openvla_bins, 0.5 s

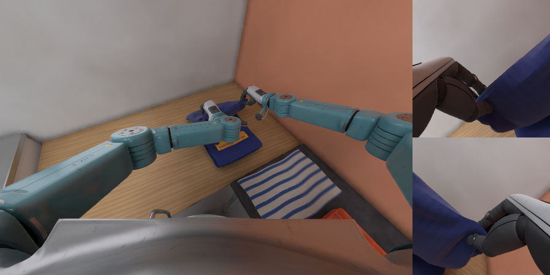R 191 -184 693, -23 12 96, -39 -92 2, 0, tips 22 41 123, 22 58 127, 6 53 125. L 5 -106 641, -23 12 97, 39 92 -2, 2, tips 14 -37 124, 22 -54 126, 1 -55 126. Base. Head 0 55. Camera 1478, 0 -57 -82

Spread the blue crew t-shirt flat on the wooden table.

138 157 133 117 133 125 0 128 128 128 128 128 128 128 128 128 139 156 133 117 133 125 0 128 128 128 128 128 128 128 128 129 128 128 128 128 128
